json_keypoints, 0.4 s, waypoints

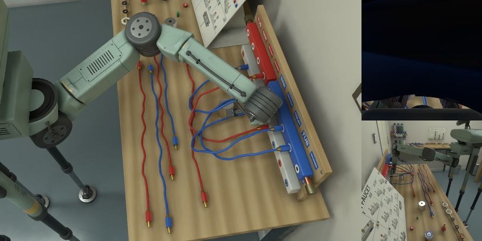R 829 -4 60, 20 45 -87, 1 -89 -46, 14. Base. Camera 516 -519 935, 8 51 -86, 99 -16 0
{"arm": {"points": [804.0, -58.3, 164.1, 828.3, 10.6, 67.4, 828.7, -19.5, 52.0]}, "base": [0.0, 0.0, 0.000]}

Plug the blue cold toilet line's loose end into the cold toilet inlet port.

{"arm": {"points": [813.2, -58.8, 164.3, 837.6, 3.9, 64.5, 837.9, -13.9, 55.4]}, "base": [-0.4, 0.0, 0.000]}
